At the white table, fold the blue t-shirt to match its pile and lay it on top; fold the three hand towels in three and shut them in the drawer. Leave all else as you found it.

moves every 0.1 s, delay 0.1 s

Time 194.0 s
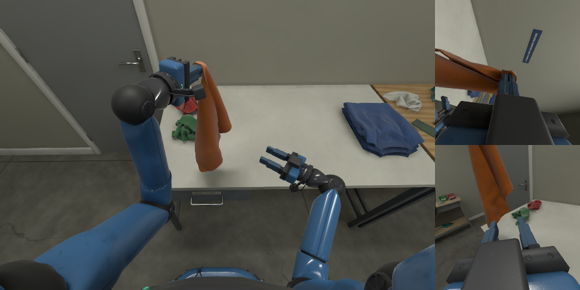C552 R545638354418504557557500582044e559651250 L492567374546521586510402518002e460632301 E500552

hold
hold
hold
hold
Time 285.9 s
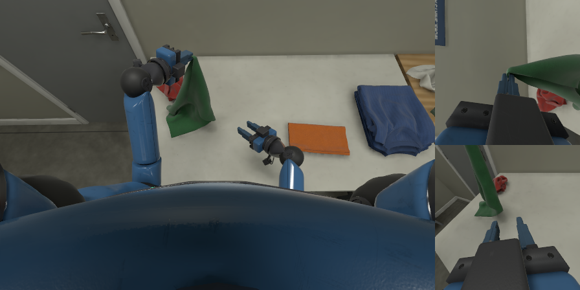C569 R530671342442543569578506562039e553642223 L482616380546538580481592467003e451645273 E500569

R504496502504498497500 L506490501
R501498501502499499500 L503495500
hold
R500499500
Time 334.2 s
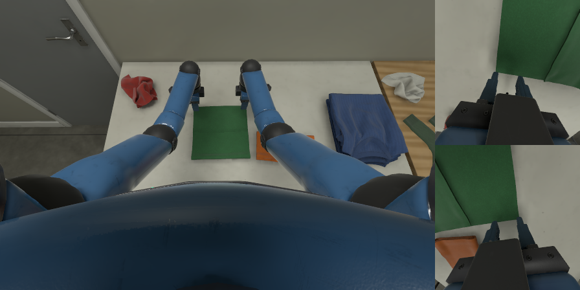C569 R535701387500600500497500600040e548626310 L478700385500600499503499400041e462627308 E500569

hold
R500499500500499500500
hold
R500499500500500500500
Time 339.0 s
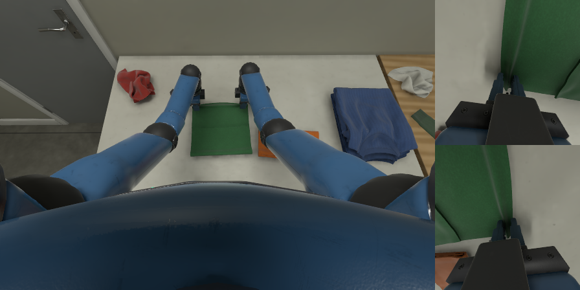C569 R535705387500600500497500600016e548625311 L478705385499600501504501400016e462627309 E500569

R501507496 L500503498
R501507495499500500496 L500504497499500500496
L500504497
R500506495 L500503497
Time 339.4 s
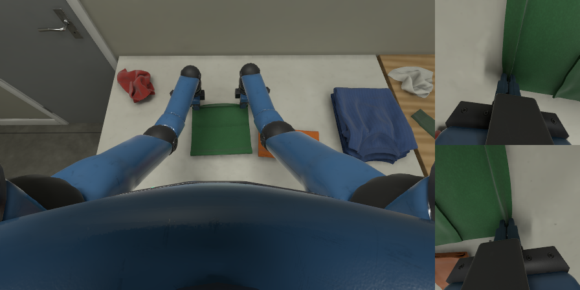C569 R535705387500600501497499600006e548626310 L478705384500600500504500400006e462628308 E500569

R501506494 L500503497
L500504497
R501507496
hold
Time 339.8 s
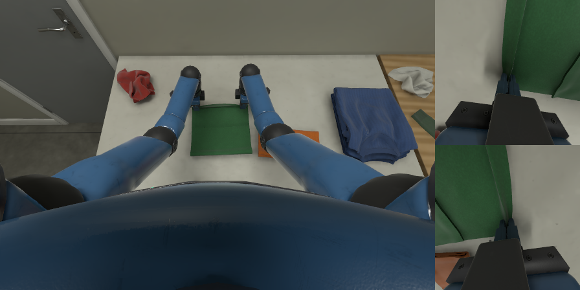C569 R535705386500600501497499600006e548627309 L478705383500600501504501400006e462628307 E500569

L500503499
R501506497
hold
hold
R501500496 L500497498500500500500
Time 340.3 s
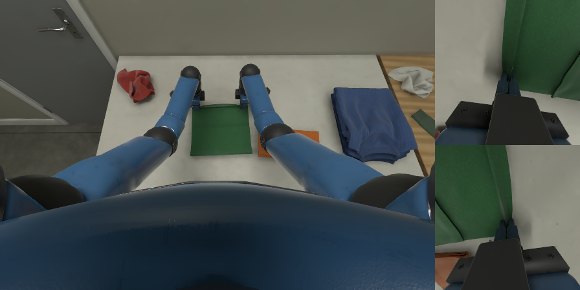C569 R535705386500600501497499600006e548627309 L478705383500600500504500400006e462628306 E500569

R501494495 L500491497
R500485494501501500500 L500483495501500500490
R500478491502501500500 L500478492502501500500
R500478487504500500500 L500477488504501500500
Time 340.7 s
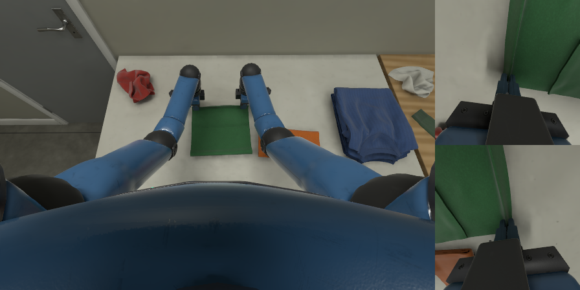C569 R535700383500600501497499600006e549631302 L477699380500600502503502400006e461632300 E500569

R500479484506500500500 L501479484506500500500
R500482481507500500500 L501483481507500500500
R501485480508500500500 L500485480508500500500
R501488479508500500490 L500488479508500500500
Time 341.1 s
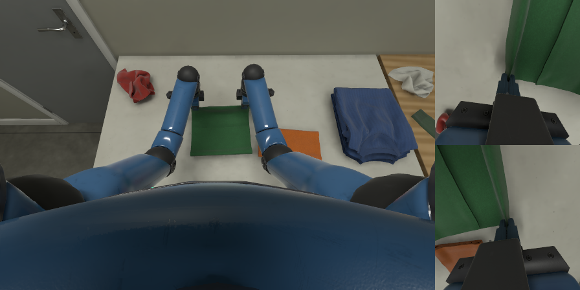C569 R535691376500599511497489599006e551639289 L478691374500599511503511401005e459639288 E500569

R500490477507500500500 L500490478507500500500
R500491476507500500500 L500491477507500500500
R501493475507500501500 L500493476507500500500
R501496475507500501500 L501496475507500500500
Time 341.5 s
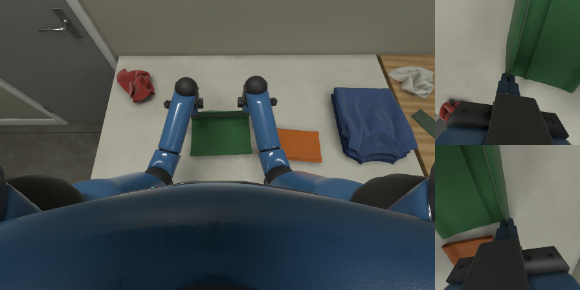C569 R536687366500598522497478598005e553644274 L478686364500598522503522403005e456644273 E500569

R501499476507500500500 L501498475507500501500
R500501476507500500500 L500501476507500501500
R500503475507500500500 L500503476507500500500
R501504476507500500500 L500504476507500500500
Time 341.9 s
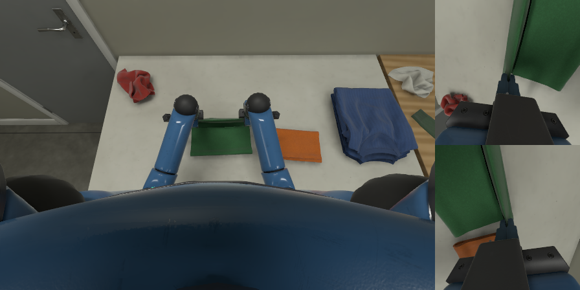C569 R536687355499595532498468595004e556647258 L478686353499595532503532405005e452647258 E500569

R501505477507500500500 L501505476508500500500
R501508477508500500500 L501508477508500500500
R500511478508500500500 L500511478508500500500
R500514481509500500500 L500514481508500500500
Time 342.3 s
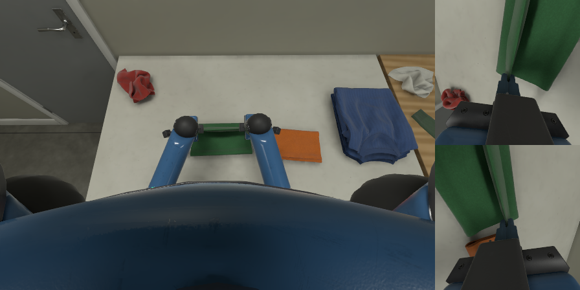C569 R536690345499591542498458591004e561646242 L478689342499590543503543410004e446647243 E500569

R500516484509500500500 L500516484509500500500
R501517488508500500500 L500517488509500500500
R500516492508500501500 L500516492508500500500
R500513495507500501500 L500514496506500500500
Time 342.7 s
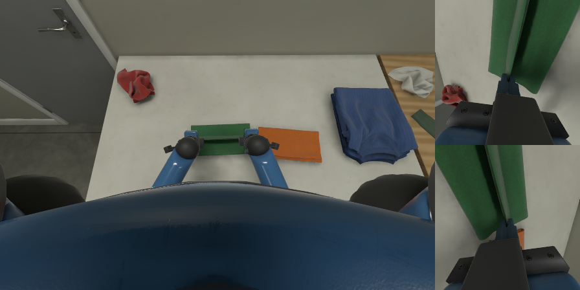C569 R536696339499585553498447585004e566644232 L479696336499584554503554416004e440645234 E500569

R500510497505499500500 L501510498504501500500
R500505499 L500505499502501500500
L500501500501500500500
hold
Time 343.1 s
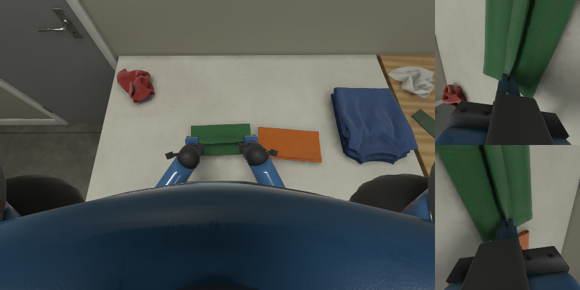C569 R536700337498581558498442581004e567644229 L479699335499581558502558419005e438644233 E500569

L500500500
R500500500500500500514 L500500499500500500515
R500498499499501500505 L500498498499500500505
R501495497498501500519 L500497497498500500519
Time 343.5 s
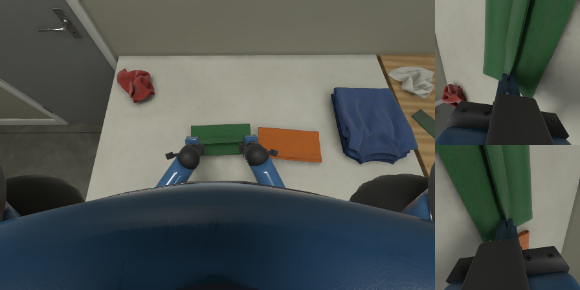C569 R536700337498582558498442582004e567644230 L479699335499582558502558418007e438644233 E500569

R500494495496500500500 L500496495497500500500
R500494493495500499516 L500495493495500500523
R500494493494500499500 L500495493494500500500
R500495493493500500534 L500495494494500500527
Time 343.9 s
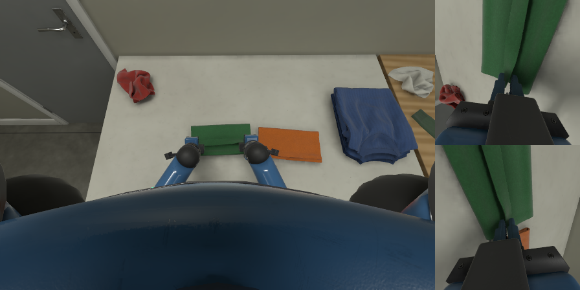C569 R536697334499586552498448586018e567644230 L479697332499585552502552415030e439644233 E500569

R500496494493500500500 L500496494493500500500
R500497494493500500517 L500496494493500500508
R500496494494500500500 L500496494493500500500
R500495493494500500500 L500496492494500500500
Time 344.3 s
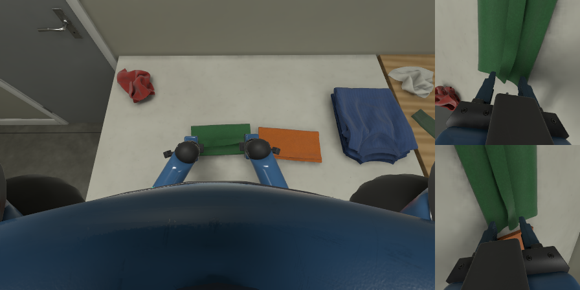C569 R536695331499590543498457590050e566644232 L479695329499590543502543410051e440645234 E500569

R500495491494500500500 L500495491495500500500
R501495489495500500500 L501495489495500500500
R501494488496500500500 L501494488496500500500
R500494488497500500500 L500493489497500500500
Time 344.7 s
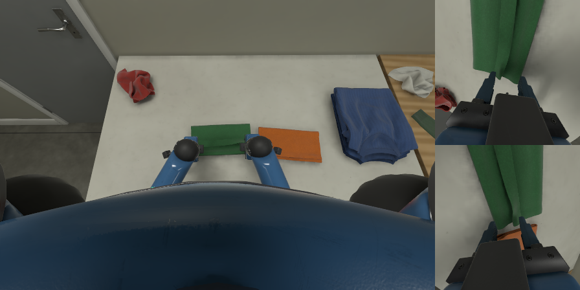C569 R537693327499593536498464593050e566644232 L479693325499593536502536407051e440645234 E500569

R500493490 L500493491498500500500
R500492492499500500497 L500492492499500500497
R500491494500500500497 L500492493
R500491494 L500491494500500500496
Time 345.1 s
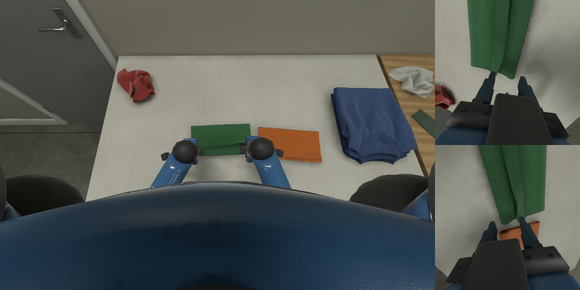C569 R537690323499594534498465594047e567644230 L479689321499594535502535406051e438644233 E500569

R500490495 L500490495
R500489495 L500489495
R500489495 L500489495
R500489496 L500488496
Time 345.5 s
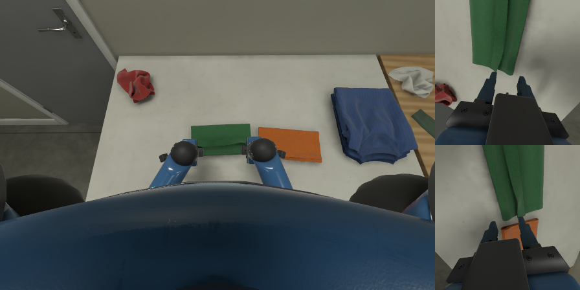C569 R537685321499594535498465594047e568643228 L479685319499594535502535406047e437644232 E500569

R500489497499500500497 L500489497
R500490498 L500490498500500500497
R500492499 L500493499
R500494500 L500495500500500500497
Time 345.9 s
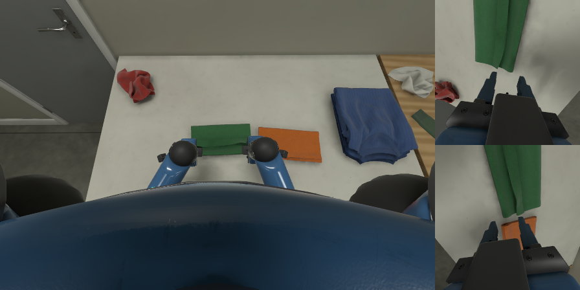C569 R537681320499594534498466594046e568643228 L479681318499594535502535406047e437644232 E500569

L500497500499500500497
hold
hold
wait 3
R498501505500500500497 L502501504500500500497
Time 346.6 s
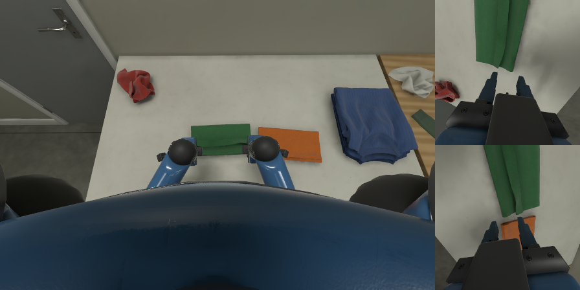C569 R537680320499594534498466594044e568643229 L479680318499594534502534406044e437644232 E500569

R495502510499500500490 L505503509499500500490
R493505515497500500500 L507505515497500500500
R492507519496500500483 L508507519496500500483
R492508521495500499500 L508508520495500500500
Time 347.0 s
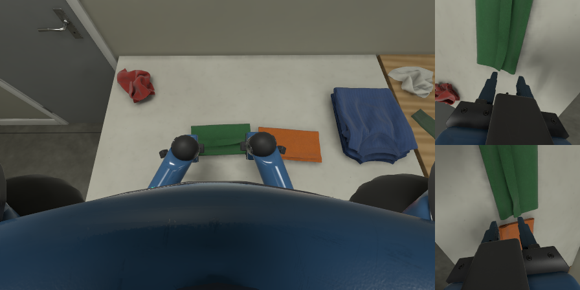C569 R534682325499595531498469595031e564645237 L481682323499595532502532405034e442646240 E500569

R493508521495500499493 L508508519495500500492
R494508520494500500500 L506508519494500500500
R495509519494500500493 L504509519493500500493
R497509519493500500500 L503510519493500500500
